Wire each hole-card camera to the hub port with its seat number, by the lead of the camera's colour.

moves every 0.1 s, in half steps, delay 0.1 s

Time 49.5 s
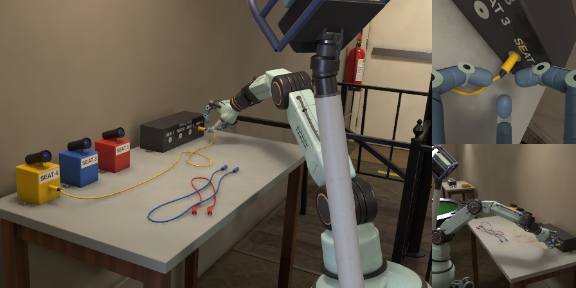C516 R499614715439568541521464591028t500478632i519511632m481511632e557556606

R504462462479508497500
R506454437468514493500
R508458418459518489500
R507464409456524485500
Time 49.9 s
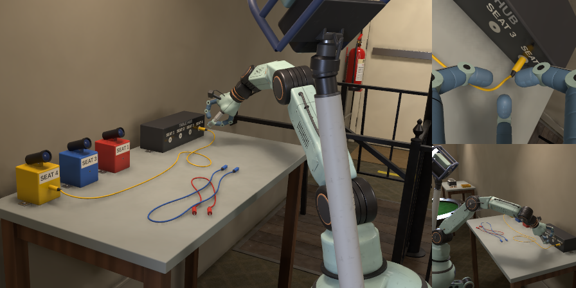C516 R500606704444576532527480594028t500478632i519511632m481511632e557551601

R506470407458530481500
R505478404462534477500
R505484404467536475500
R507488400473540473500
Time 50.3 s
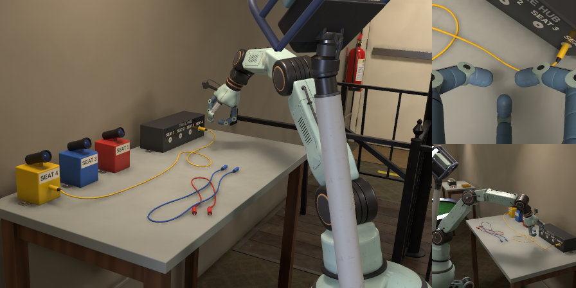C516 R503600680465592518551503586028t500478632i519511632m481511632e555541588

R507492400480542471500
R505498399489546471500
R506502398498548471500
R506508393507546475500
